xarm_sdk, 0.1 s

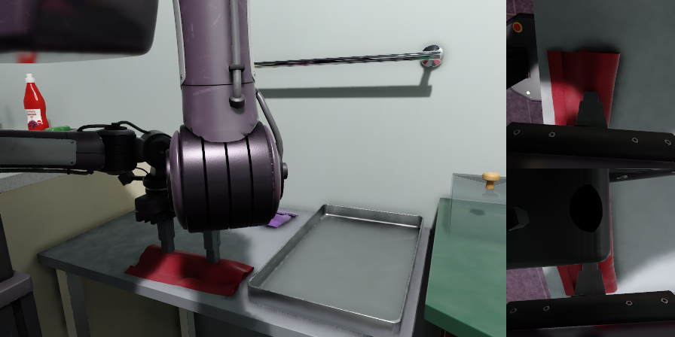R 304 -51 761, -1 0 -100, 100 -4 -1, 0. L 304 61 761, 0 0 -100, 100 -3 0, 0. Base. Camera -257 -432 1104, 86 44 -25, 44 -90 -4
right.set_servo_cartesian([304.0, -50.6, 761.1, -179.6, -0.1, 87.9])
right.set_gripper_position(0)
left.set_servo_cartesian([303.6, 60.6, 761.1, 179.7, -0.2, 88.3])
left.set_gripper_position(0)
base.move(0.0, 0.0, 0.0)

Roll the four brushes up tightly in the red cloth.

right.set_servo_cartesian([306.9, -50.9, 760.7, -179.6, 0.0, 88.0])
right.set_gripper_position(13)
left.set_servo_cartesian([307.5, 60.5, 759.6, 179.7, -0.2, 88.3])
left.set_gripper_position(25)
base.move(0.2, 0.1, 0.0)
